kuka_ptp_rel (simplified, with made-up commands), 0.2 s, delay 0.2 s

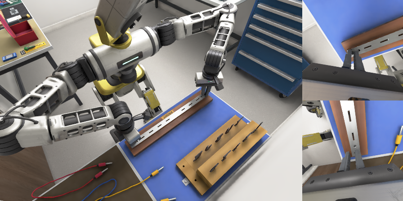R joints 114 46 -116 133 -84 73 -12, 312 -155 780, 0 0 -100, 100 8 0, 16. L joints 111 74 -114 135 91 -83 -154, 310 266 777, 1 0 -100, -56 -83 -1, 9. Torso joints 238. Base. Camera 631 -213 1439, -53 29 -79, 56 83 -7

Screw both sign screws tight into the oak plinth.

R: GRIP(0.1)
L: GRIP(0.0)
